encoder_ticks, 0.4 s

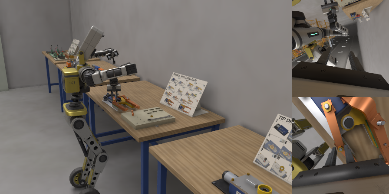R joints 105 26 -109 134 -88 72 31, 266 -66 939, 0 0 -100, 96 -27 0, 25. L joints 125 77 -114 100 4 80 74, 354 216 1244, -20 -98 -6, 88 -21 43, 56. Torso joints 418. Base. Camera -375 -2223 1664, 38 88 -30, 92 -39 0
3248,2340,804,3567,1043,2862,2397,25,3466,2924,750,3186,2091,2959,2888,56,418,0,0,2048

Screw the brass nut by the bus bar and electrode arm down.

3241,2343,810,3567,1040,2869,1844,25,3466,2924,750,3186,2091,2959,2888,56,418,0,0,2048
